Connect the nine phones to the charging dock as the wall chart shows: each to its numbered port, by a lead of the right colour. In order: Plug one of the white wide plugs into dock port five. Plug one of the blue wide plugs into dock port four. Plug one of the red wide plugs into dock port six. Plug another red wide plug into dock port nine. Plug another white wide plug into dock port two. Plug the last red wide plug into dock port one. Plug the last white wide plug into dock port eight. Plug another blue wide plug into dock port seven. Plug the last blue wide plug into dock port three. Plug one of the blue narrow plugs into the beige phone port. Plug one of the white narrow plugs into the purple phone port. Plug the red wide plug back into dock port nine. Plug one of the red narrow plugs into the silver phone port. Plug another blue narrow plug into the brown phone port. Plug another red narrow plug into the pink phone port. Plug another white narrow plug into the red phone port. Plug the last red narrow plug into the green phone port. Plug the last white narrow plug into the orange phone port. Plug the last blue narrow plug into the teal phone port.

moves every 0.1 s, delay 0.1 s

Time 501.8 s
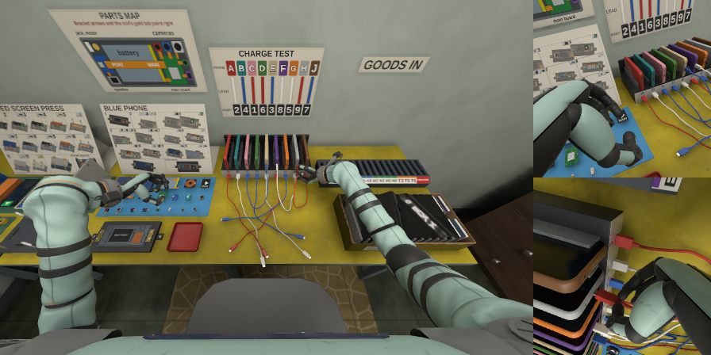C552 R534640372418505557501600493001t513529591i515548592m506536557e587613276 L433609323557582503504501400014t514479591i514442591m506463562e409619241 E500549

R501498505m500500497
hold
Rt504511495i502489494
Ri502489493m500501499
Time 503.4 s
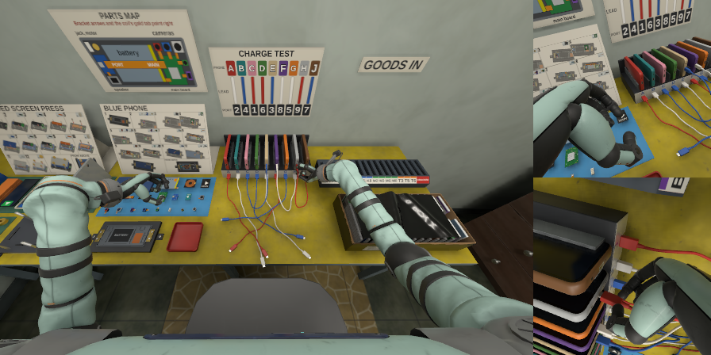C552 R534640373418505558501600493002t514528591i515548592m506538553e587613277 L433609323557582503504500400014t514479591i514442591m506463562e409619241 E500549

R501499499t499499500i499501500
R501499499t499498500i499502500
R500499497501500501500t500498500i500502500
R499499493502500501500t500497500i500503500
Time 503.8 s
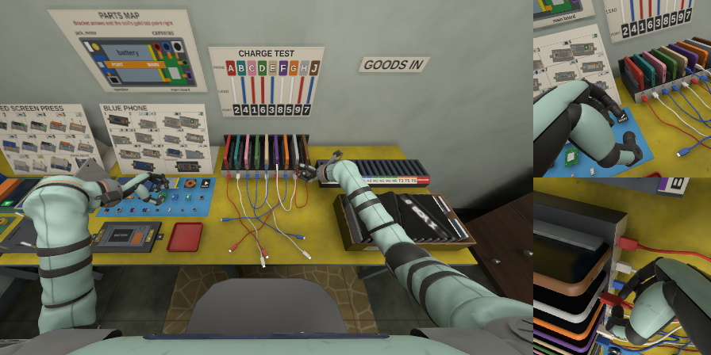C552 R534640372418505558501600493005t513526591i515550592m506538553e587613276 L433609323557582503504500400014t514479591i514442591m506463562e409619241 E500549

R499499492t500497500i500503500
R500498494501499500500t500499500i499504500m500499504
Rt501501500m500500505
Ri500501499m500500505
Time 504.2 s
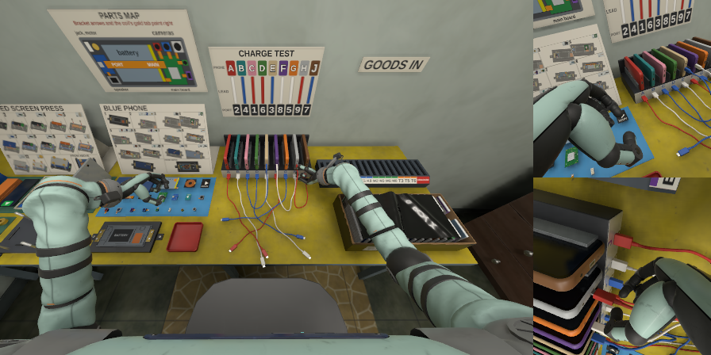C552 R534640370418503557500600495009t513523590i515553592m506538553e587614274 L433609323557582503504500400014t514479591i514442591m506463562e409619241 E500549

Rm500500505
Rt501504500i501494500m500499505
Rt501505500
hold
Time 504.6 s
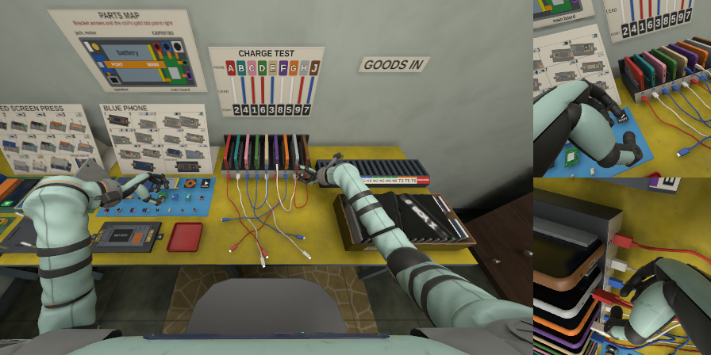C552 R534640370418503557500600495007t514525590i515553592m506537560e587614274 L433609323557582503504500400014t514479591i514442591m506463562e409619241 E500549

Rt500502500i500497500
Rt500501500
Rt500502500
Rt500501499i501497498
Rt499500500i500500499
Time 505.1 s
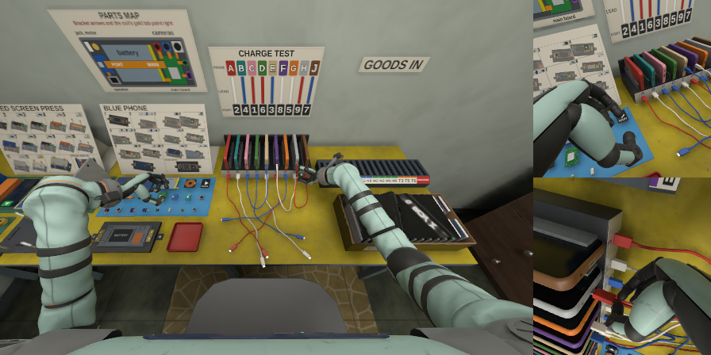C552 R534640370418503557500600495000t515530591i515548592m506536562e587614274 L433609323557582503504500400014t514479591i514442591m506463562e409619241 E500549

Rt500501500
hold
R501498500
R501498501
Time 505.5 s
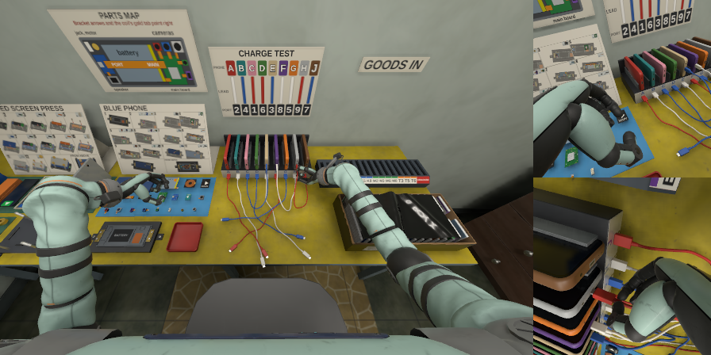C552 R534640370418503557500600495000t515531590i515547591m506537562e587614274 L433609323557582503504500400014t514479591i514442591m506463562e409619241 E500549

R501498502499500500500
R501498503
R501498504499500500500
R500498505t501501500i500499500
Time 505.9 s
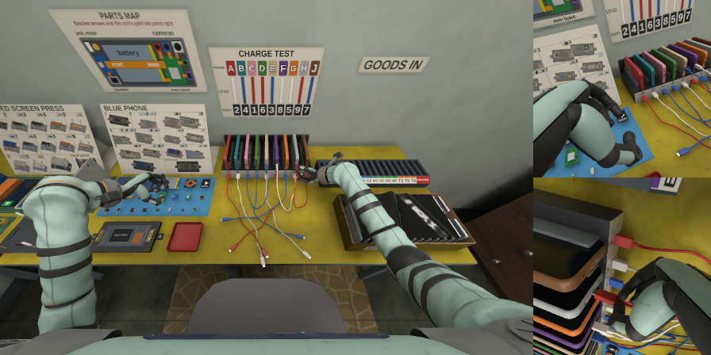C552 R534640371418504557500600494000t514532590i515548591m506537562e587614276 L433609323557582503504501400014t514479591i514442591m506463562e409619241 E500549

R500498506499500500500t502504498i501496498m500500499
R500498507t502507497i501492497m500500497
R500498508t503509496i502491496
Rt502507497m500500497
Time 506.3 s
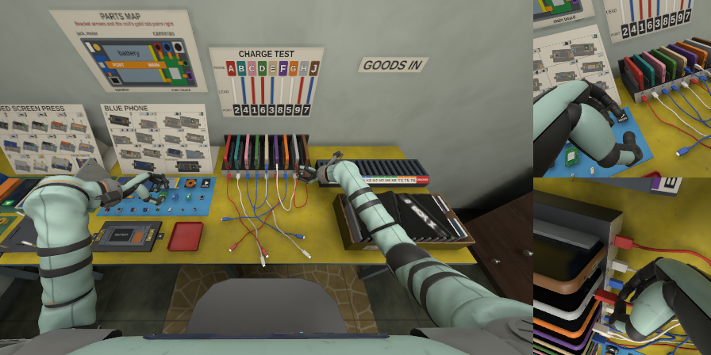C552 R534640372418505557500600492000t514533589i516547590m506537561e587613277 L433609323557582503504501400014t514479591i514442591m506463562e409620242 E500549

Rt502508496m500500497
Rt502507497
Rt501506497i500493497m500500497
Rt501505497i500494498
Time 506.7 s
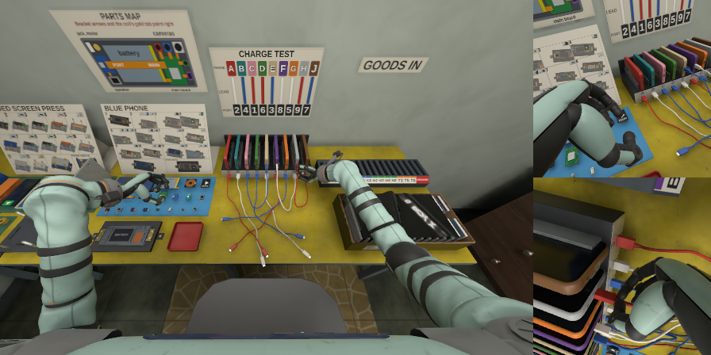C552 R534640373418505557500600492000t514533590i517547590m506537557e587613278 L433609323557582503504501400014t514479591i514442591m506463562e409620242 E500549

R500498504i500495498
R500499501t501500499i500499500m500500502
R500499499t501493502i499506501m500500505
Rt501490501i499509501
